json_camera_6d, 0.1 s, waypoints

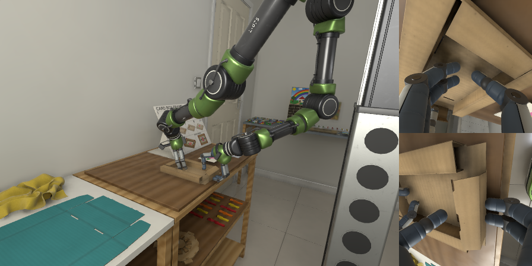R 42 180 986, -44 80 42, 74 58 -34, 49, tips 0 -33 130, 12 33 131, -12 33 131. L -76 152 1052, 24 95 18, 2 -19 98, 16, tips 0 17 145, 12 -16 146, -12 -16 146. Base. Camera 1195, 6 -97 -22
{"right": {"position": [0.042, 0.180, 0.986], "rotation": [0.511, -0.159, 0.845, 0.738, 0.585, -0.337], "gripper": 0.049, "thumb": [0.000, -0.033, 0.130], "index": [0.012, 0.033, 0.131], "middle": [-0.012, 0.033, 0.131]}, "left": {"position": [-0.076, 0.152, 1.052], "rotation": [-0.969, 0.235, 0.070, 0.024, -0.192, 0.981], "gripper": 0.016, "thumb": [0.000, 0.017, 0.145], "index": [0.012, -0.016, 0.146], "middle": [-0.012, -0.016, 0.146]}, "base": [0.000, 0.000, 0.000]}

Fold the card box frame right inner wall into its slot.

{"right": {"position": [0.035, 0.164, 0.986], "rotation": [0.510, -0.157, 0.846, 0.707, 0.637, -0.308], "gripper": 0.051, "thumb": [0.000, -0.035, 0.132], "index": [0.012, 0.034, 0.134], "middle": [-0.012, 0.033, 0.134]}, "left": {"position": [-0.074, 0.164, 1.052], "rotation": [-0.967, 0.241, 0.083, 0.034, -0.203, 0.979], "gripper": 0.016, "thumb": [0.000, 0.017, 0.145], "index": [0.012, -0.016, 0.149], "middle": [-0.012, -0.015, 0.147]}, "base": [0.000, 0.000, 0.000]}
